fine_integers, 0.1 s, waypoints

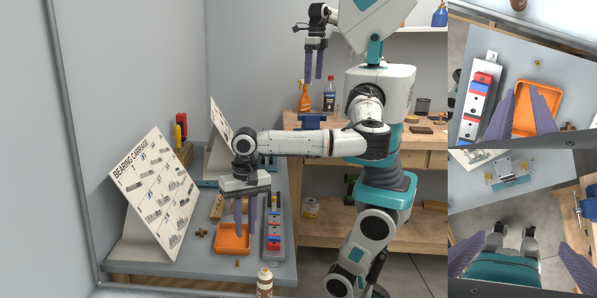R 302 -38 387, 0 0 -100, 0 -100 0, 128. L 235 671 79, 0 -1 -100, 65 76 -1, 26. Base. Camera -161 1408 623, 50 -80 -34, -85 -52 -2
30212,-3766,38668,-31396,-2,-14,12800,23533,67123,7851,10909,29427,-196,2583,0,0,0

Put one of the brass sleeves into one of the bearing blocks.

30243,-3701,38723,-31404,-4,-4,12800,23264,69743,7155,10293,29720,33,2584,0,-2,0
